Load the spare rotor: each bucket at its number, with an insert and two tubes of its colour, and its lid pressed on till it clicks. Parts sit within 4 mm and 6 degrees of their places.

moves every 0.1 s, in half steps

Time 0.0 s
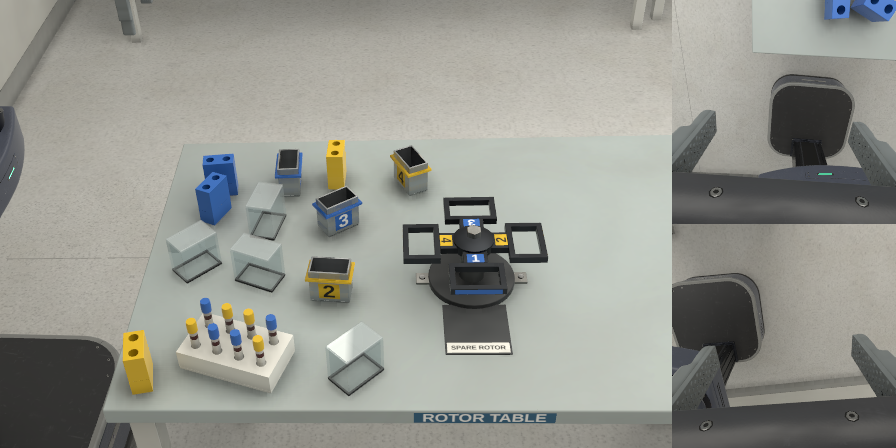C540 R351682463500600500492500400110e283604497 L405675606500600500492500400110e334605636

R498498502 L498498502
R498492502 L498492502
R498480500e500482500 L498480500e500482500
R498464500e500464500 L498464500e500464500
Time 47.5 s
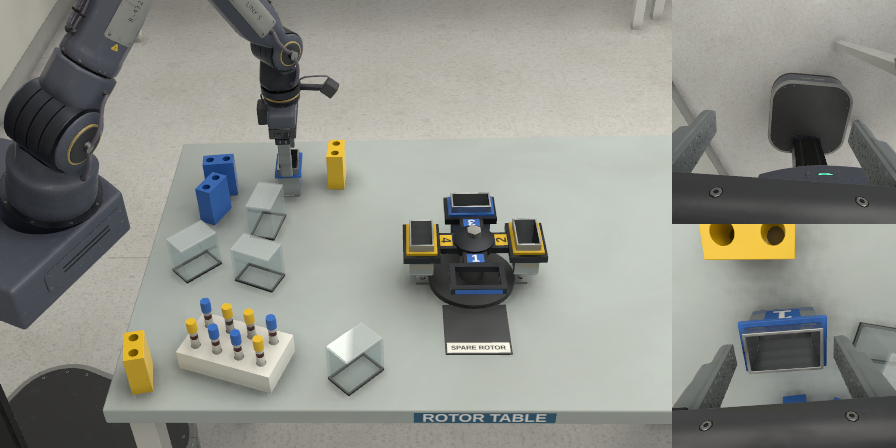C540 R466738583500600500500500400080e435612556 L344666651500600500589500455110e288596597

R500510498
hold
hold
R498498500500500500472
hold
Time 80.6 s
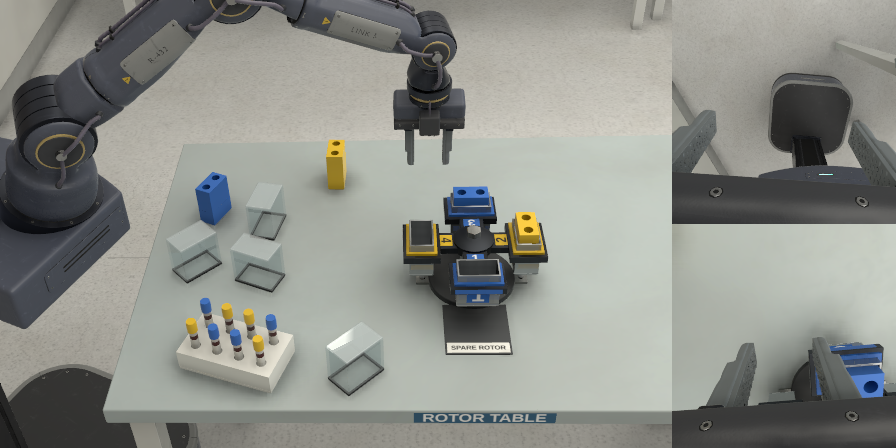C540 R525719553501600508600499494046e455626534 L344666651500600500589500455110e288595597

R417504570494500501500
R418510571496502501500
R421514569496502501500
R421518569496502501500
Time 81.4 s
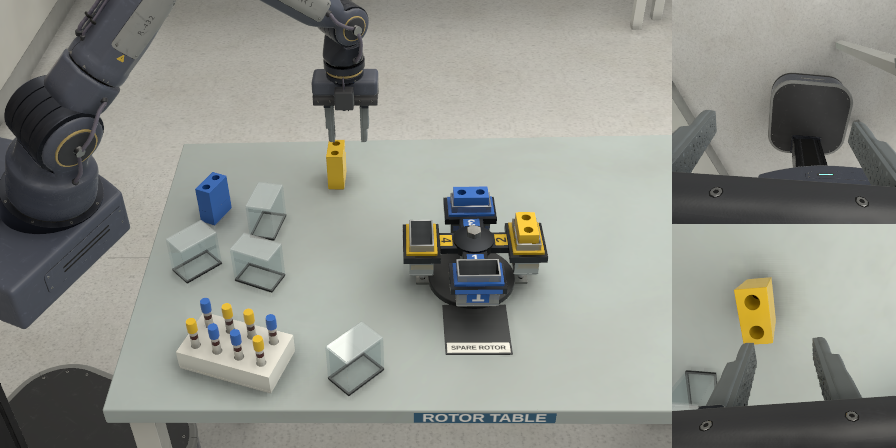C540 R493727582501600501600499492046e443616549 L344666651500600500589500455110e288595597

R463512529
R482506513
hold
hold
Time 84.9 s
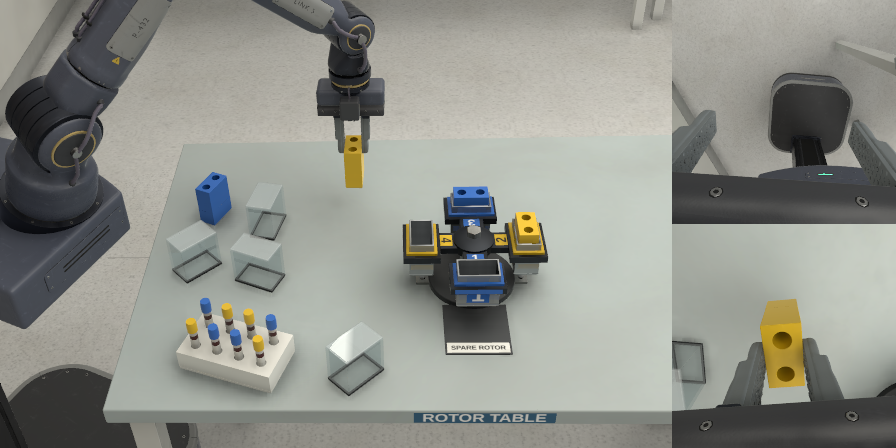C540 R498723567500600500600500492030e444614541 L344666651500600500589500455110e288595597

R540454413500498500500
R540456413
R540454413
R540454413498498500500
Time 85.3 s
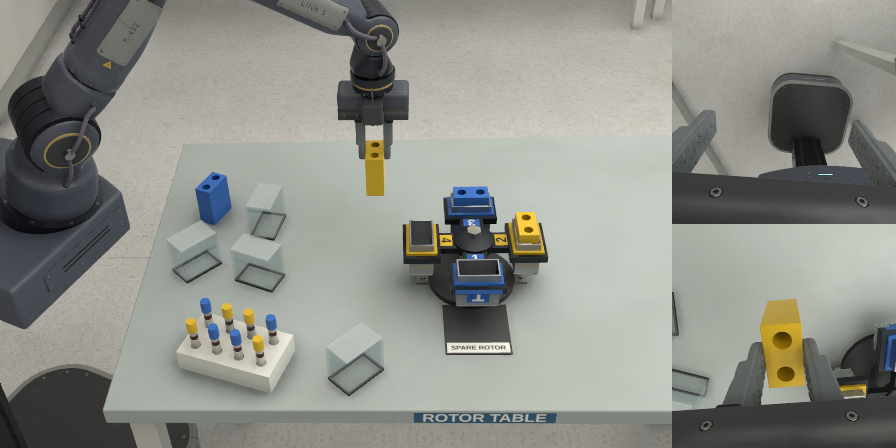C540 R506713548500600500600500493030e443612532 L344666651500600500589500455110e288595597

R537458417
R536462423
R533474430
R530488434500498500500
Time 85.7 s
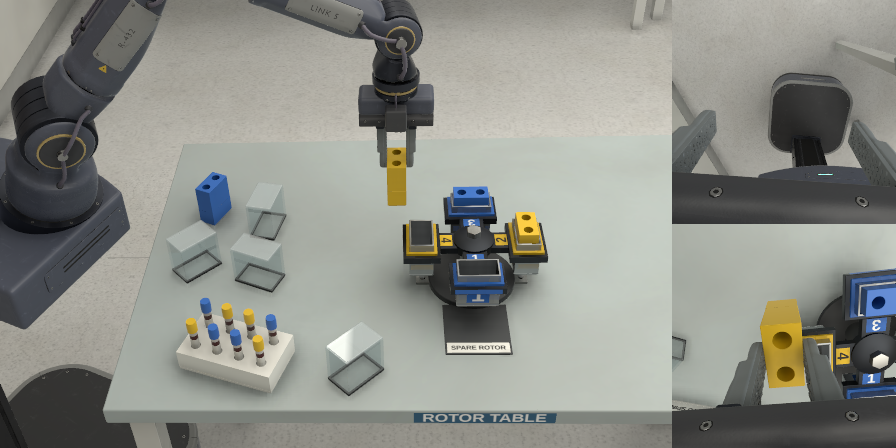C540 R515707532500600500600500494030e444612526 L344666651500600500589500455110e288595597

R534498424
R534502422e524524487
R528504433
R518502458
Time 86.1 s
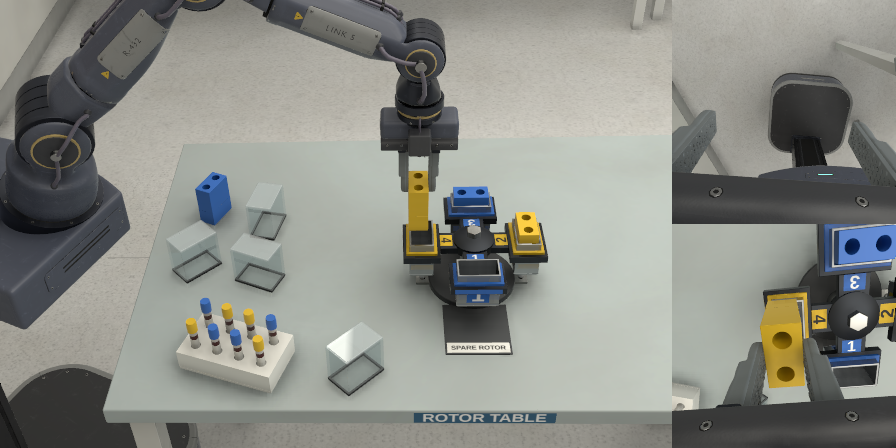C540 R522708518500600500600500495030e450617523 L344666650500600500589500455110e288595597

R507500481
R499498492
R496498499500498500500
hold
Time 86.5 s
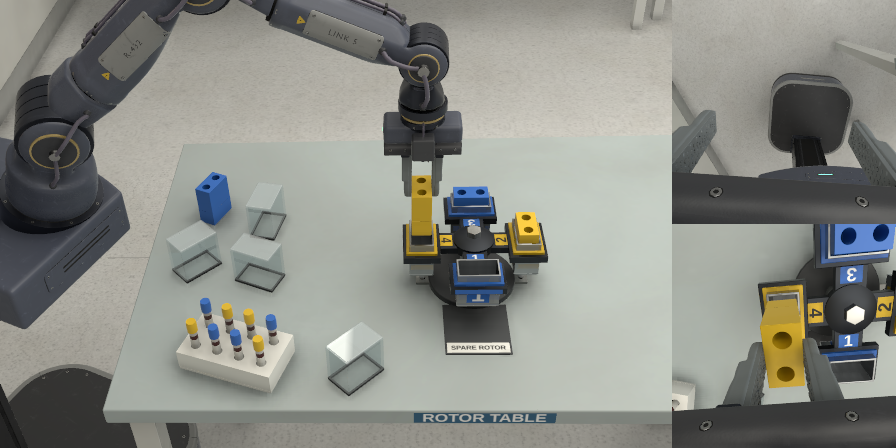C540 R522708516500600500600500496030e450618522 L344666651500600500589500455110e288595597

hold
hold
R498506498
R498516498
R498526498502502500500
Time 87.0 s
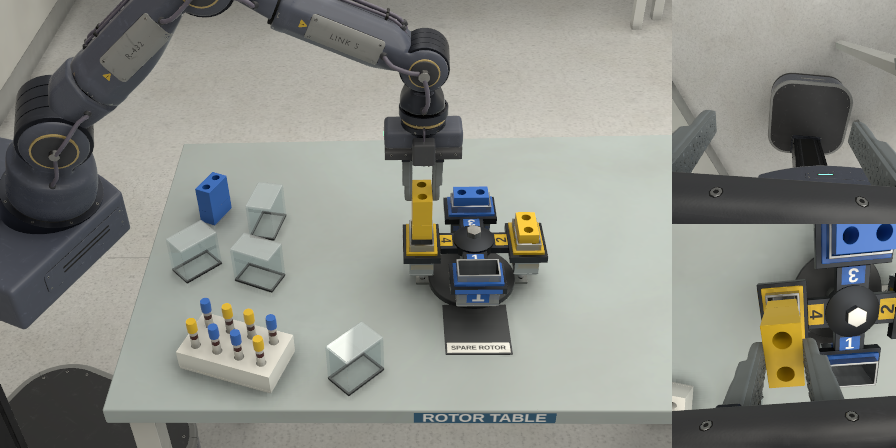C540 R522711516499600500600501496030e451619522 L344666651500600500589500455110e288595597

R498530500
R496538499500500498500
R496542499
R496546499
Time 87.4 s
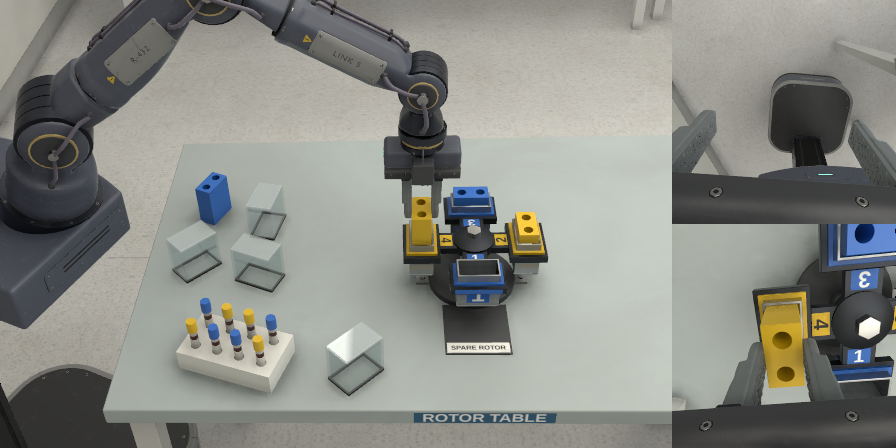C540 R522720516500600500600500495030e454622522 L344666651500600500589500455110e288595597

R498544500
R498534500
R498520498
R498508498
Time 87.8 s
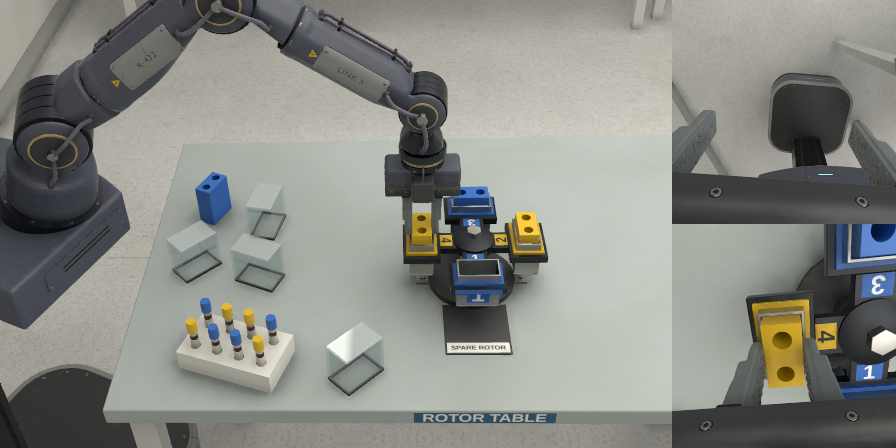C540 R522727516500600500600500495030e456625523 L344666651500600500589500455110e288595597

hold
R496498499
hold
R498498500500500500511
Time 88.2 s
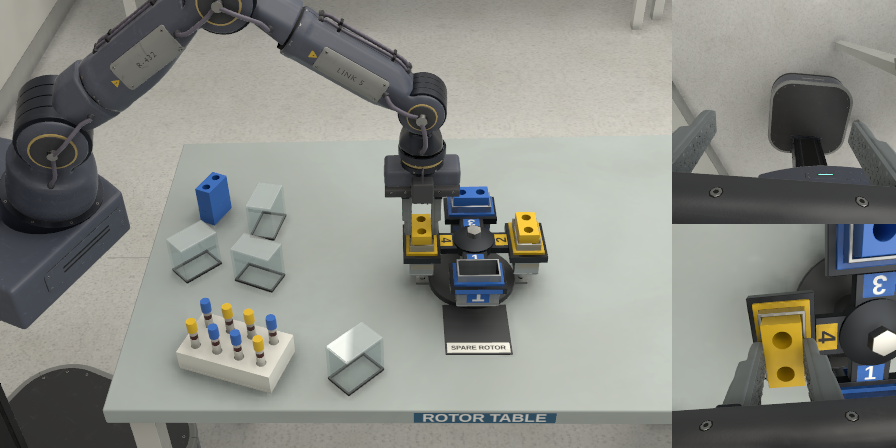C540 R522727516500600500600500495030e456626523 L344666651500600500589500455110e288595597

R498498500
hold
hold
hold
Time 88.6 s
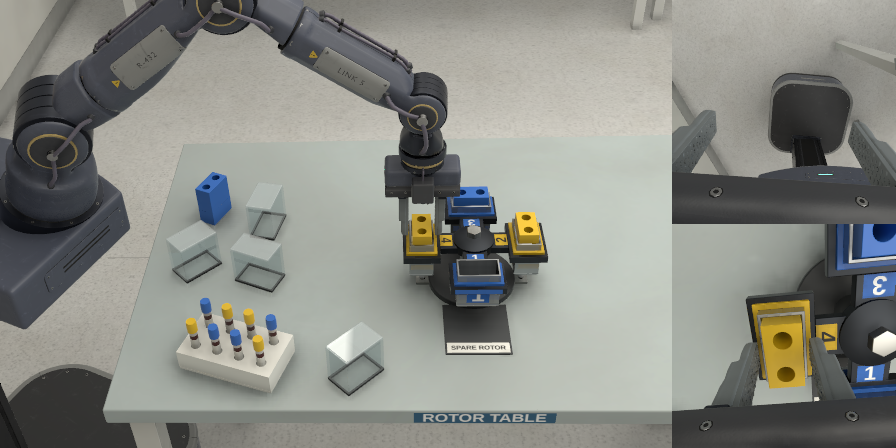C540 R522727516500600500600500495041e457626523 L344666651500600500589500455110e288595597

hold
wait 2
R496480499
R494464501500502500505
R480460509
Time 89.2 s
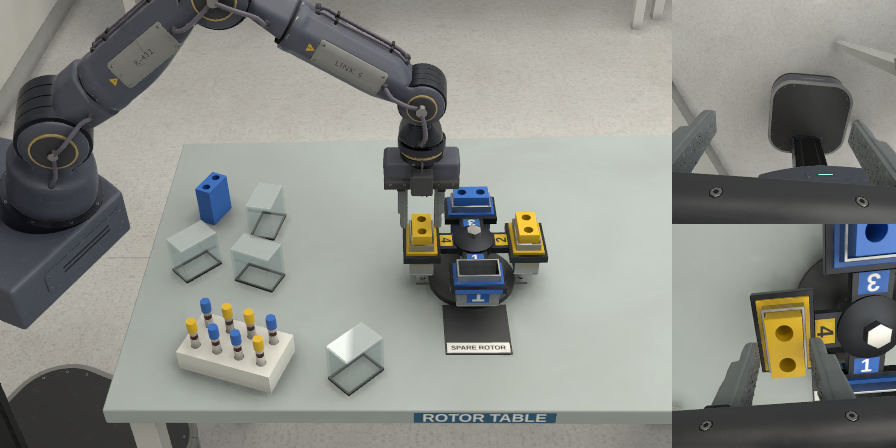C540 R522723516500600500600500494041e455624523 L344666651500600500589500455110e288595597

R461466520500504500500
R434476534500508500500
R415486542500512500500
R406490548500514500500
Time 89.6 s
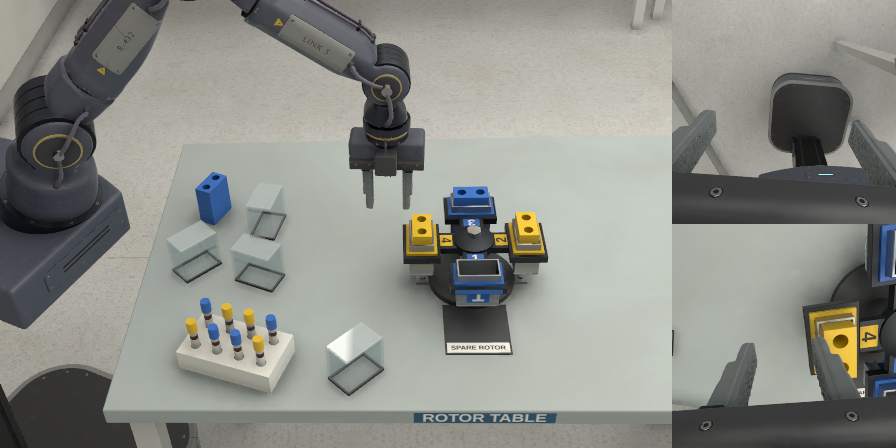C540 R507719524500600500599500488046e446614524 L344666651500600500589500455110e288595597

R401492552500514500500
R399494551500514500500
R401496550500514500500
R403500550500514500500
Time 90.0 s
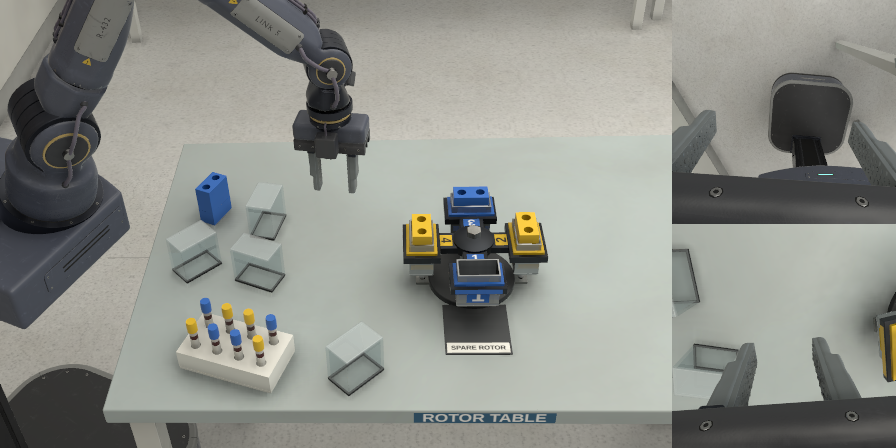C540 R486718535501600500597499477046e434604524 L344666651500600500589500455110e288595597

R401502552500514500500
R401506550500512502500
R401510550500512502500
R403516550502514500500
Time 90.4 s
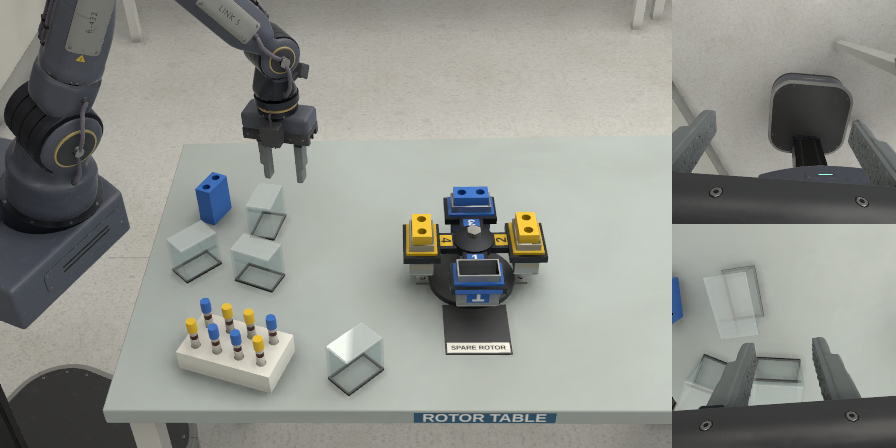C540 R466720547501600499595499468046e425599523 L344666651500600500589500455110e288595597

R403518550502514500500
R404520548500514502500
R406522548500514502500
R410524547500514500500
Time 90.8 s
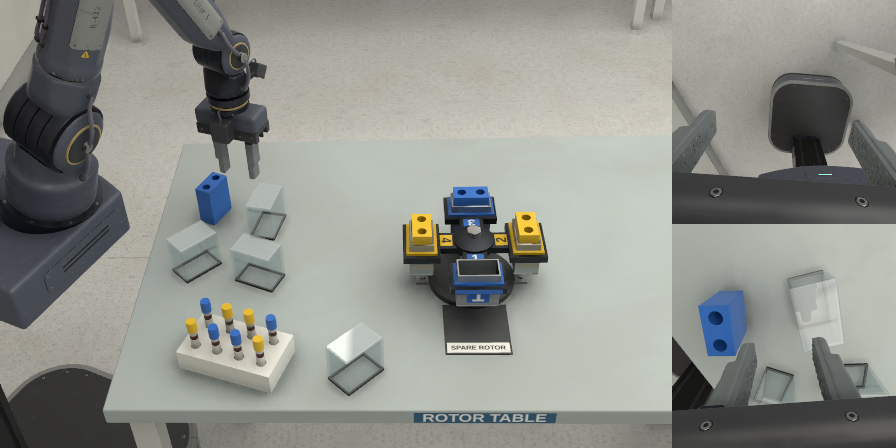C540 R445725557500600499591499459046e423598526 L344666651500600500589500455110e288595597

R417522542500512500500
R434518533502510500500
R457512520502506500500
R476506509
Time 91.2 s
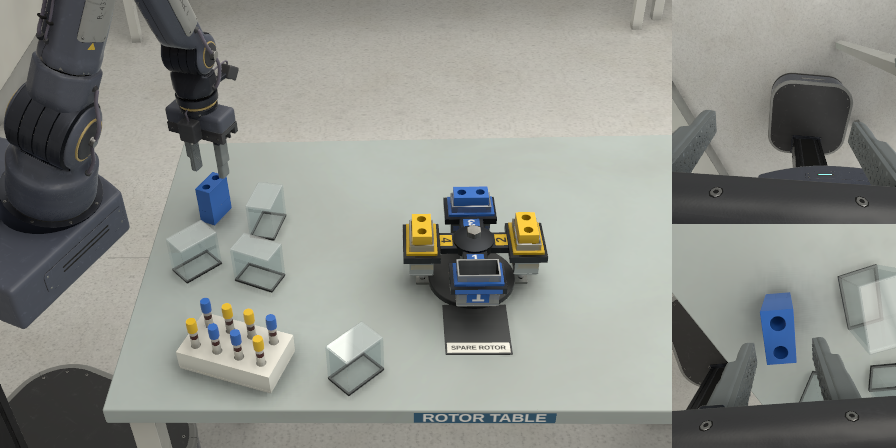C540 R433728564501600500589499454046e421598534 L344666651500600500589500455110e288595597

hold
hold
hold
R500508500500502502500
R498520500
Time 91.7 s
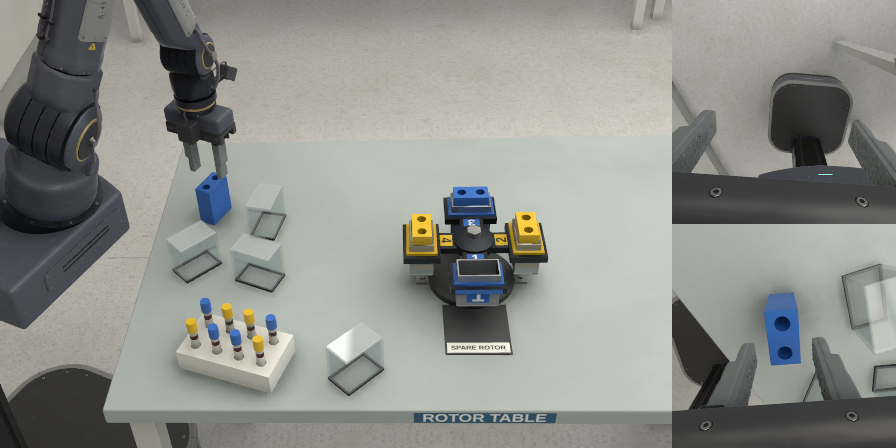C540 R433729564500600500588500453046e422598536 L344666651500600500589500455110e288595597

R498528500
R498530498
R500528498
R500522498
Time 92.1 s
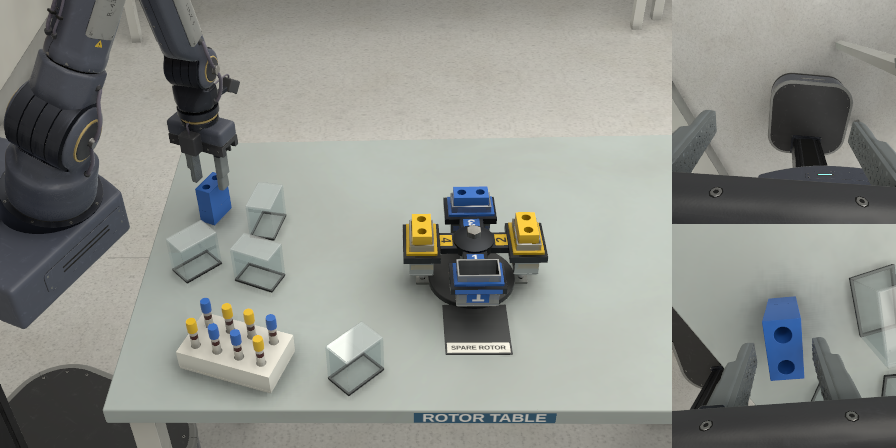C540 R433736564500600499588500453046e425602544 L344666651500600500589500455110e288595597

hold
R498502500
hold
R498500498502500500472
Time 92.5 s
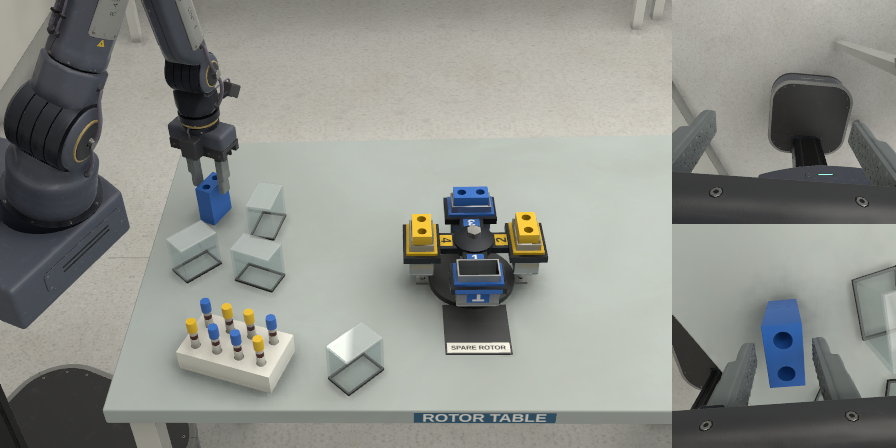C540 R433737564500600500588500453046e426603546 L344666651500600500589500455110e288595597

hold
hold
hold
hold
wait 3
